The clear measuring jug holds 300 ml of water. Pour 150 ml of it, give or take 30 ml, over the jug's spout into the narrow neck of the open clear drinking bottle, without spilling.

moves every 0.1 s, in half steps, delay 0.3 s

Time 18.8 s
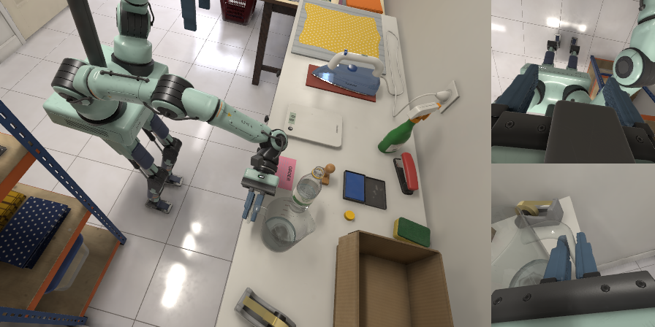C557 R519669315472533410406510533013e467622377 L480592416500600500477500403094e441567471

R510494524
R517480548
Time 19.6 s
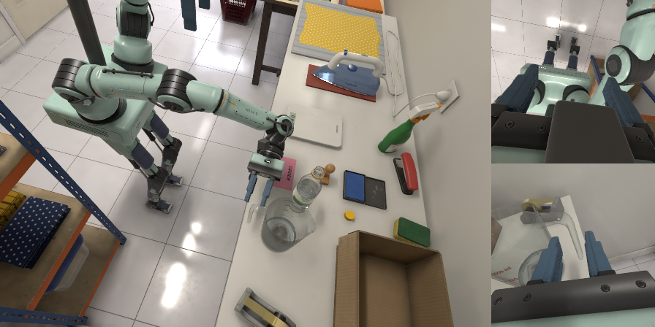C557 R524662329471533410406509534042e469622385 L480592416500600500477500403094e441567471

R508452525
R504474511500500500500
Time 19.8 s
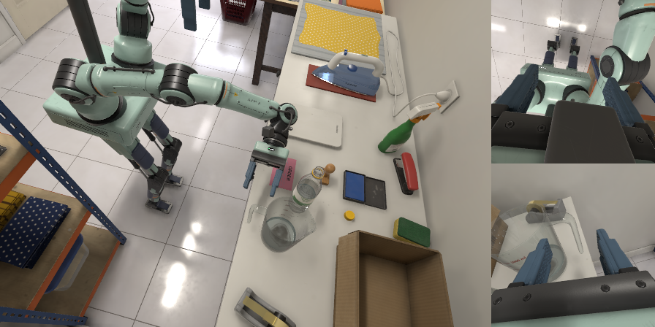C557 R526656334471533410406509534070e470620389 L480592416500600500477500403094e441567471

hold
R500496500
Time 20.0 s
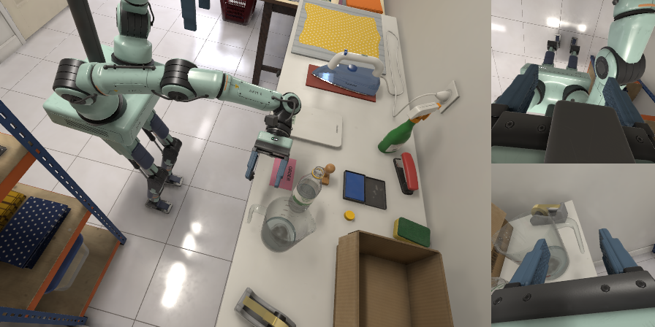C557 R527652337471532410406509534070e470620391 L480592416500600500477500403094e441567471

hold
hold
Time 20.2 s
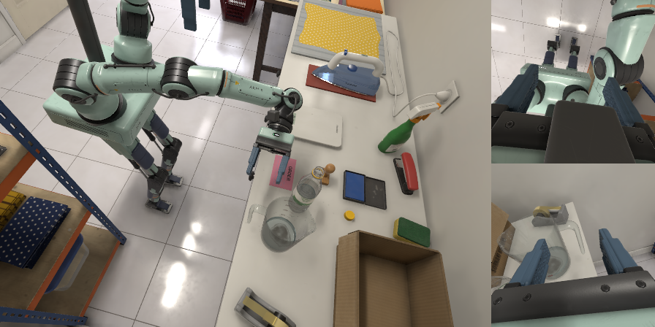C557 R527650337471532410406509534070e470619391 L480592416500600500477500403094e441567471

hold
R500500500
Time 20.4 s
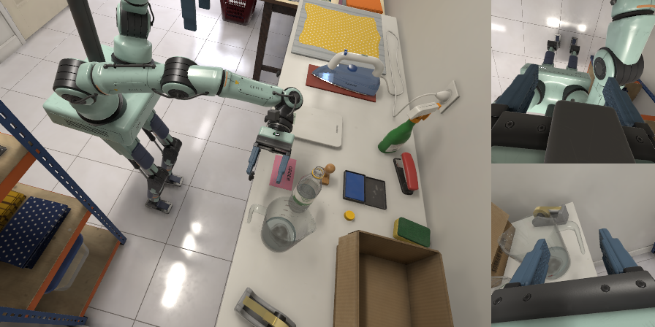C557 R527650337471532410406509534070e470619391 L480592416500600500477500403094e441567471

hold
hold
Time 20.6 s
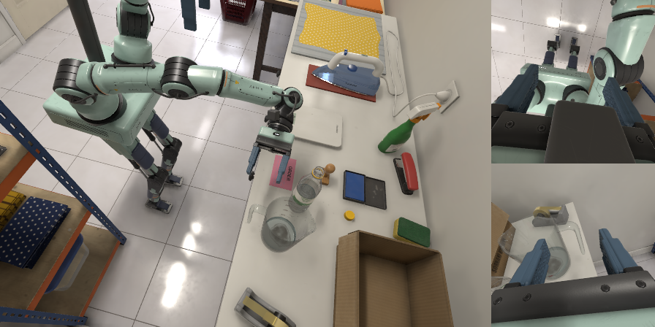C557 R527650337471532410406509534070e470619391 L480592416500600500477500403094e441567471

hold
hold
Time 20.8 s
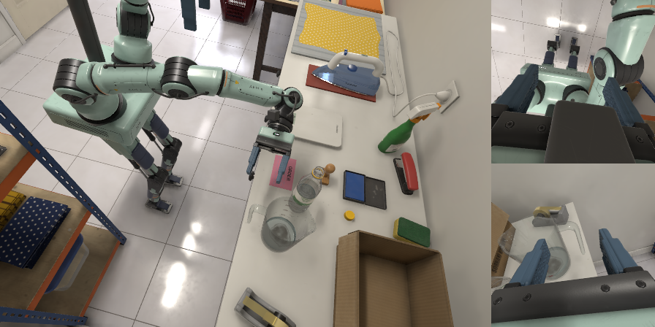C557 R527650337471532410406509534070e470619391 L480592416500600500477500403094e441567471

hold
hold
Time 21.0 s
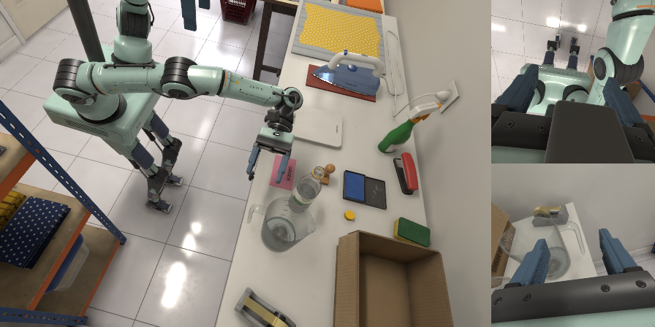C557 R527650337471532410406509534070e470619391 L480592416500600500477500403094e441567471

hold
hold
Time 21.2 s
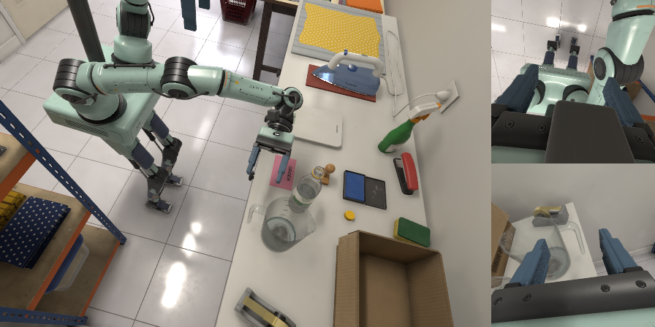C557 R527650337471532410406509534070e470619391 L480592416500600500477500403094e441567471

hold
hold
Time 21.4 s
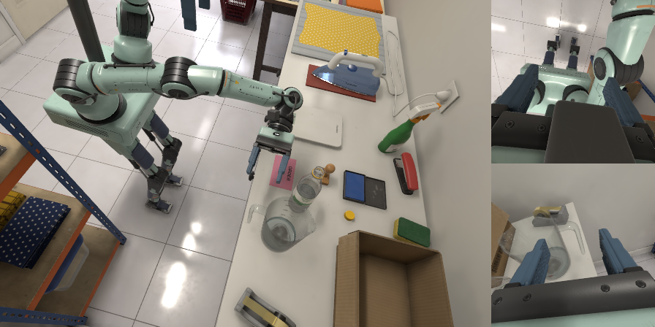C557 R527650337471532410406509534070e470619391 L480592416500600500477500403094e441567471

hold
hold
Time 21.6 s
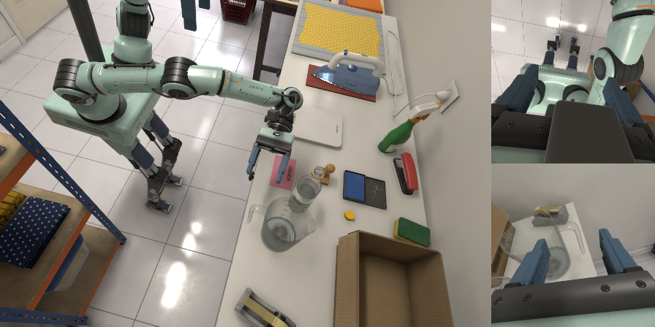C557 R527650337471532410406509534070e470619391 L480592416500600500477500403094e441567471

hold
hold
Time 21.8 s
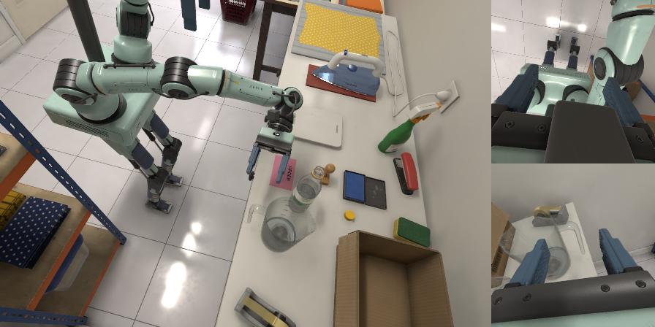C557 R527650337471532410406509534070e470619391 L480592416500600500477500403094e441567471

hold
hold
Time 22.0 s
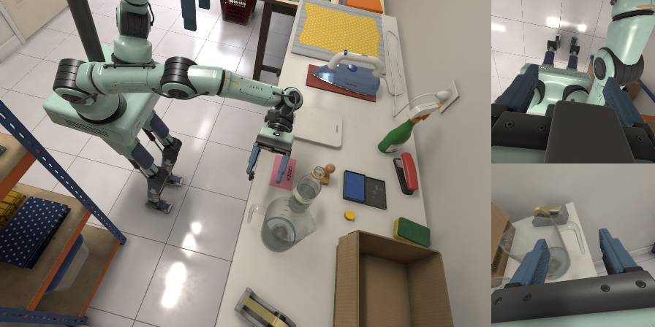C557 R527650337471532410406509534070e470619391 L480592416500600500477500403094e441567471

hold
hold
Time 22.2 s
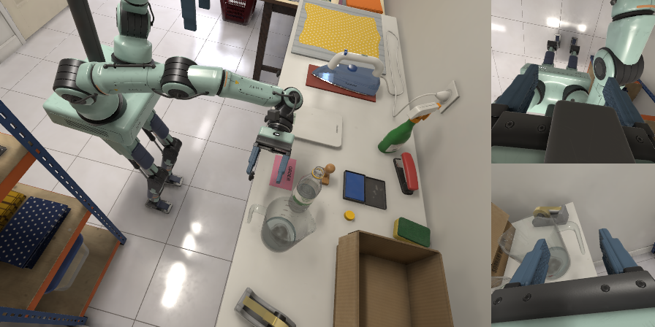C557 R527650337471532410406509534070e470619391 L480592416500600500477500403094e441567471

hold
hold
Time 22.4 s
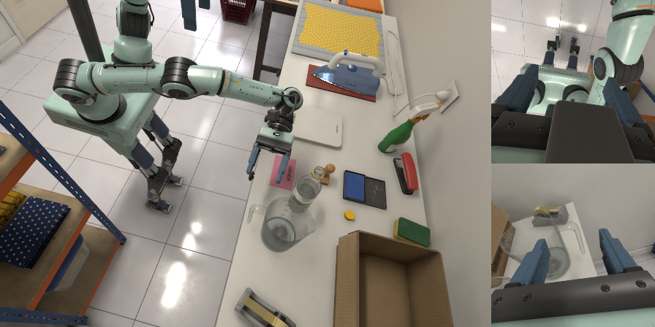C557 R527650337471532410406509534070e470619391 L480592416500600500477500403094e441567471

hold
hold
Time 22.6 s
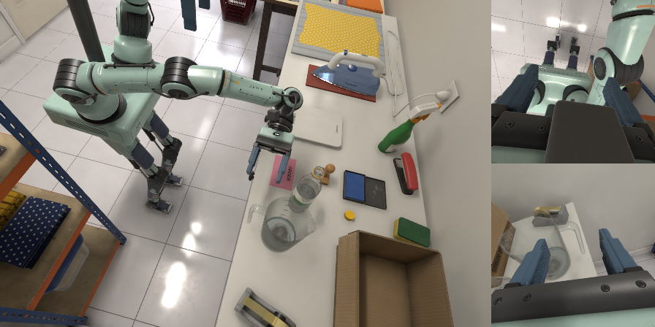C557 R527650337471532410406509534070e470619391 L480592416500600500477500403094e441567471

hold
hold
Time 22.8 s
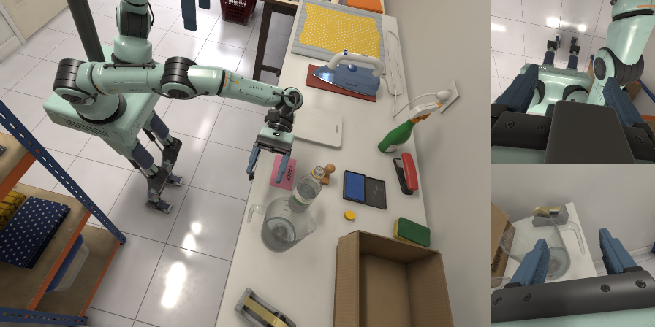C557 R527650337471532410406509534070e470619391 L480592416500600500477500403094e441567471

hold
hold
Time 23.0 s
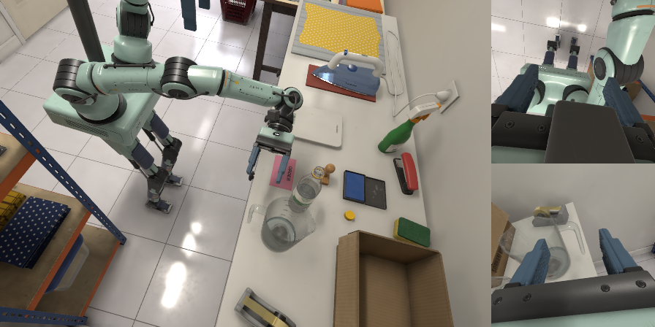C557 R527650337471532410406509534070e470619391 L480592416500600500477500403094e441567471

hold
hold
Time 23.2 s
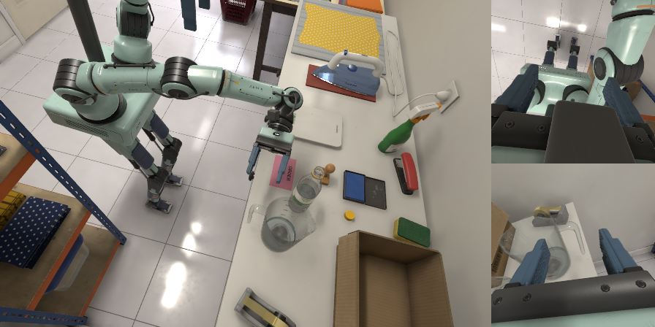C557 R527650337471532410406509534070e470619391 L480592416500600500477500403094e441567471

hold
hold
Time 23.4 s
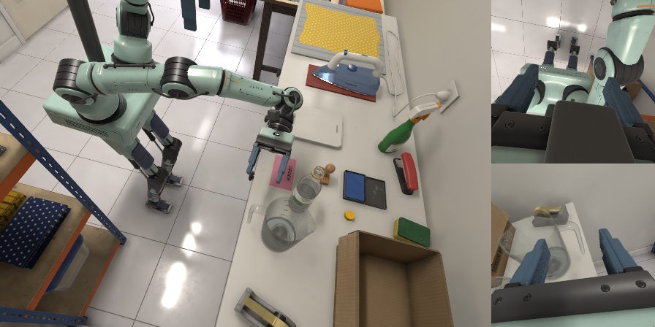C557 R527650337471532410406509534070e470619391 L480592416500600500477500403094e441567471

hold
hold
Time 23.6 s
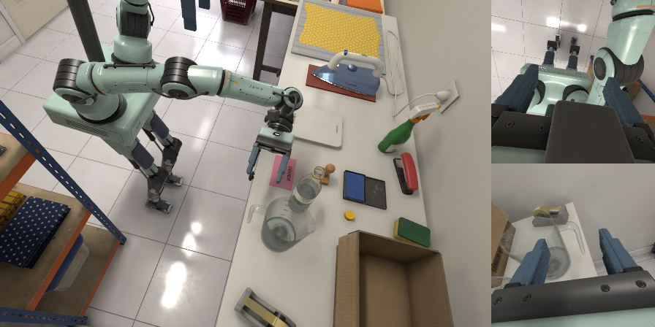C557 R527650337471532410406509534070e470619391 L480592416500600500477500403094e441567471

hold
hold
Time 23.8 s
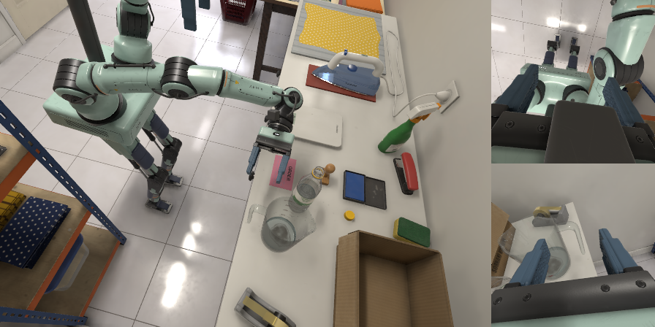C557 R527650337471532410406509534070e470619391 L480592416500600500477500403094e441567471

hold
hold
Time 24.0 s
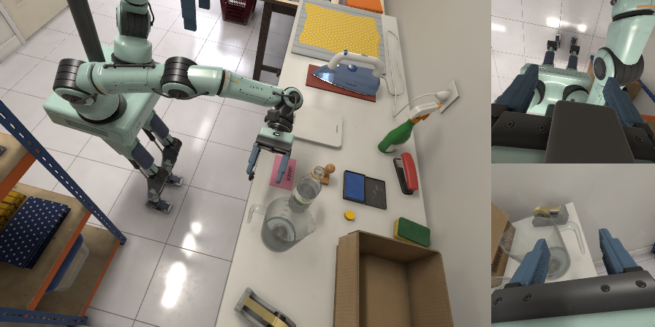C557 R527650337471532410406509534070e470619391 L480592416500600500477500403094e441567471

hold
hold
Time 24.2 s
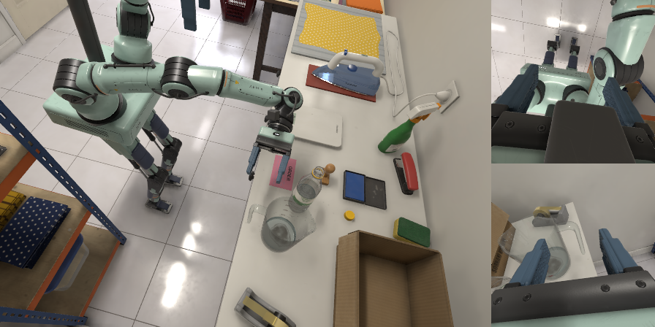C557 R527650337471532410406509534070e470619391 L480592416500600500477500403094e441567471

hold
hold
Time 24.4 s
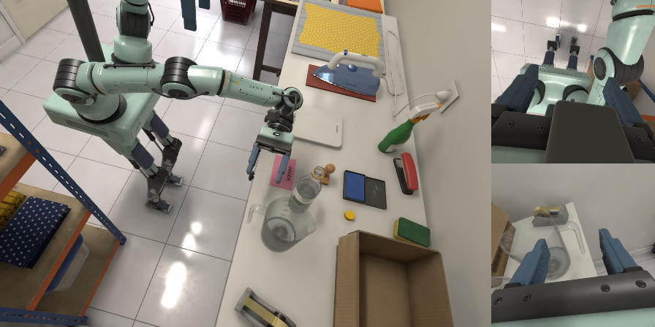C557 R527650337471532410406509534070e470619391 L480592416500600500477500403094e441567471

hold
hold
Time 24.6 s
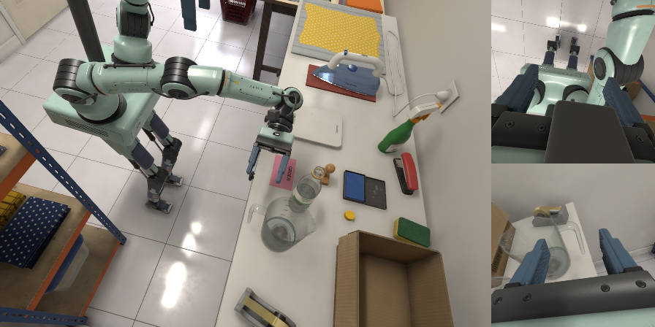C557 R527650337471532410406509534070e470619391 L480592416500600500477500403094e441567471

hold
hold
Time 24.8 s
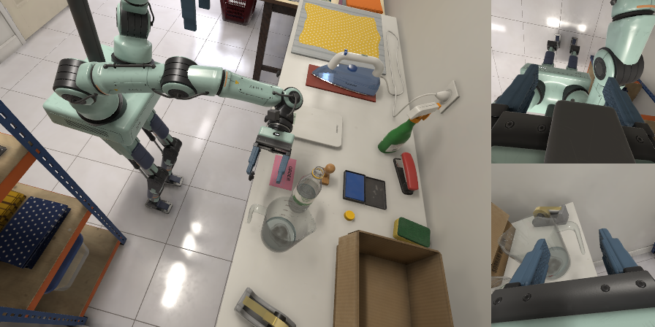C557 R527650337471532410406509534070e470619391 L480592416500600500477500403094e441567471

hold
hold
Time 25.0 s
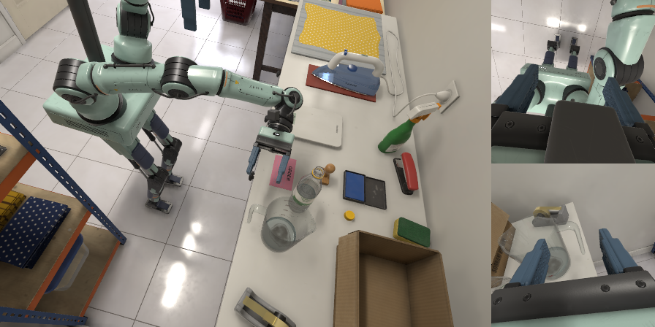C557 R527650337471532410406509534070e470619391 L480592416500600500477500403094e441567471

hold
hold
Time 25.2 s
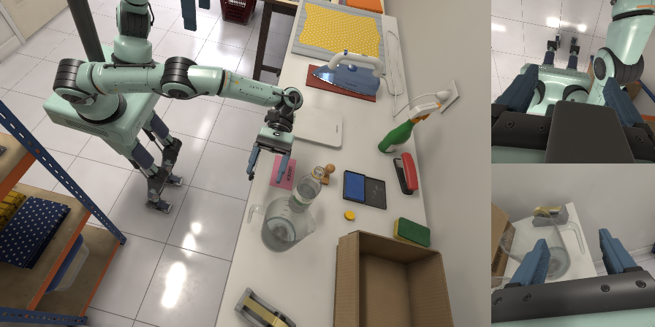C557 R527650337471532410406509534070e470619391 L480592416500600500477500403094e441567471

hold
hold
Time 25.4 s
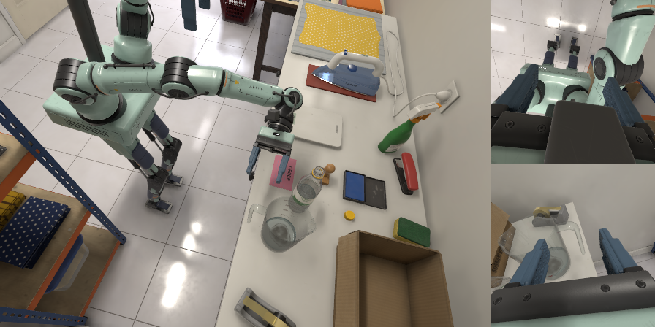C557 R527650337471532410406509534070e470619391 L480592416500600500477500403094e441567471

hold
hold
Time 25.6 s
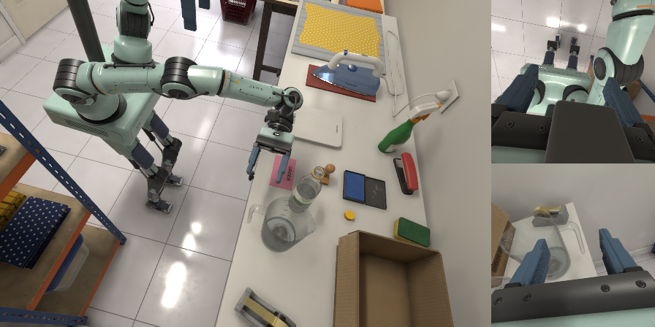C557 R527650337471532410406509534070e470619391 L480592416500600500477500403094e441567471

hold
hold
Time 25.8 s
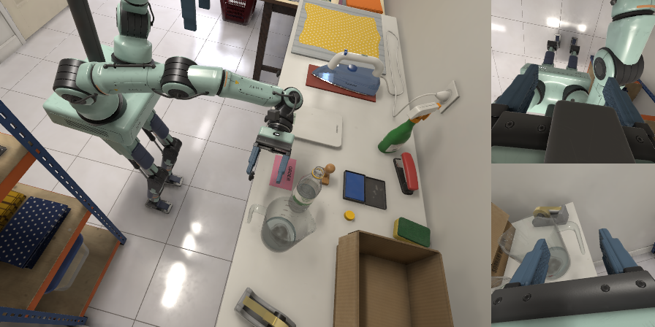C557 R527650337471532410406509534070e470619391 L480592416500600500477500403094e441567471

hold
hold
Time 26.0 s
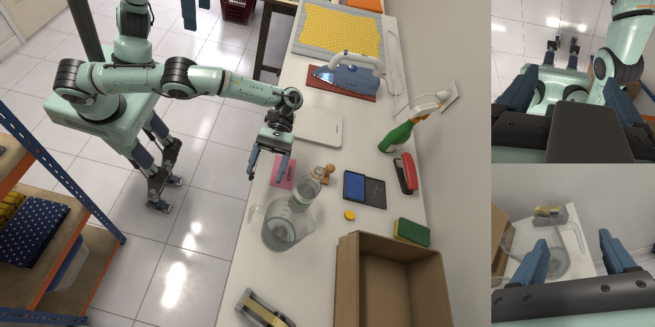C557 R527650337471532410406509534070e470619391 L480592416500600500477500403094e441567471

hold
hold
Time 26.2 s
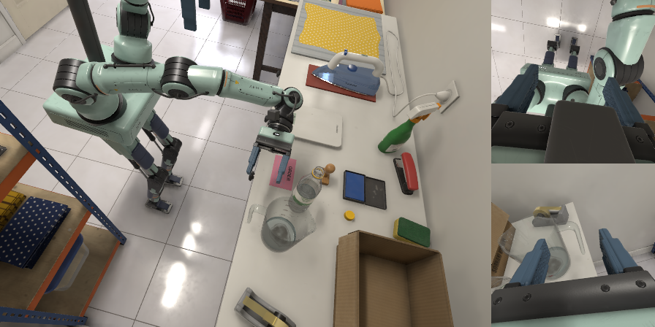C557 R527650337471532410406509534070e470619391 L480592416500600500477500403094e441567471

hold
hold
